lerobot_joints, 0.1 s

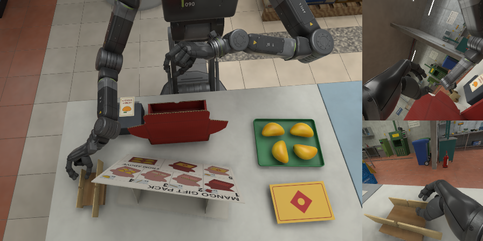R joints 33 30 -18 71 -19 -68 124, 619 -502 51, 70 -14 -70, -12 -99 8, 26, tips 15 26 124, 24 67 126, 6 67 125, -10 40 66, -22 39 60. L joints 63 32 -74 129 15 -23 28, 358 -125 296, 49 -69 -53, 14 66 -74, 23, tips 15 -28 124, 23 -66 125, 6 -66 125, -10 -40 66, -22 -39 60. Torso joints 311. Base. Camera 799 -111 894, -40 0 -92, 8 100 -3
{"right_j1.pos": 32.7, "right_j2.pos": 30.5, "right_j3.pos": -17.8, "right_j4.pos": 71.1, "right_j5.pos": -18.8, "right_j6.pos": -68.3, "right_j7.pos": 124.3, "right_grip.pos": 27, "right_thumb_x.pos": 15.2, "right_thumb_y.pos": 25.9, "right_thumb_z.pos": 124.1, "right_index_x.pos": 23.8, "right_index_y.pos": 67.2, "right_index_z.pos": 125.7, "right_middle_x.pos": 6.0, "right_middle_y.pos": 66.9, "right_middle_z.pos": 125.4, "right_ring_x.pos": -9.9, "right_ring_y.pos": 39.9, "right_ring_z.pos": 66.5, "right_little_x.pos": -21.7, "right_little_y.pos": 38.7, "right_little_z.pos": 60.0, "left_j1.pos": 63.0, "left_j2.pos": 31.5, "left_j3.pos": -73.7, "left_j4.pos": 128.6, "left_j5.pos": 14.9, "left_j6.pos": -23.3, "left_j7.pos": 28.4, "left_grip.pos": 24, "left_thumb_x.pos": 15.1, "left_thumb_y.pos": -27.7, "left_thumb_z.pos": 124.4, "left_index_x.pos": 23.5, "left_index_y.pos": -66.1, "left_index_z.pos": 125.1, "left_middle_x.pos": 6.0, "left_middle_y.pos": -66.0, "left_middle_z.pos": 124.9, "left_ring_x.pos": -10.1, "left_ring_y.pos": -40.2, "left_ring_z.pos": 65.9, "left_little_x.pos": -21.7, "left_little_y.pos": -39.3, "left_little_z.pos": 59.7, "t1.pos": 310.6, "forward.pos": 0.0, "left.pos": 0.0, "turn_left.pos": 0.0}

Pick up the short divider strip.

{"right_j1.pos": 32.8, "right_j2.pos": 30.2, "right_j3.pos": -18.0, "right_j4.pos": 70.3, "right_j5.pos": -19.2, "right_j6.pos": -67.7, "right_j7.pos": 124.7, "right_grip.pos": 27, "right_thumb_x.pos": 15.3, "right_thumb_y.pos": 25.9, "right_thumb_z.pos": 124.1, "right_index_x.pos": 23.8, "right_index_y.pos": 67.1, "right_index_z.pos": 125.7, "right_middle_x.pos": 6.0, "right_middle_y.pos": 66.9, "right_middle_z.pos": 125.5, "right_ring_x.pos": -10.4, "right_ring_y.pos": 40.2, "right_ring_z.pos": 65.8, "right_little_x.pos": -21.5, "right_little_y.pos": 38.7, "right_little_z.pos": 60.0, "left_j1.pos": 63.0, "left_j2.pos": 31.5, "left_j3.pos": -73.7, "left_j4.pos": 128.6, "left_j5.pos": 14.9, "left_j6.pos": -23.3, "left_j7.pos": 28.4, "left_grip.pos": 24, "left_thumb_x.pos": 15.3, "left_thumb_y.pos": -27.7, "left_thumb_z.pos": 124.4, "left_index_x.pos": 23.3, "left_index_y.pos": -65.9, "left_index_z.pos": 124.9, "left_middle_x.pos": 6.0, "left_middle_y.pos": -66.2, "left_middle_z.pos": 124.9, "left_ring_x.pos": -10.1, "left_ring_y.pos": -40.2, "left_ring_z.pos": 66.0, "left_little_x.pos": -21.2, "left_little_y.pos": -38.7, "left_little_z.pos": 59.0, "t1.pos": 310.6, "forward.pos": 0.0, "left.pos": 0.1, "turn_left.pos": 0.0}
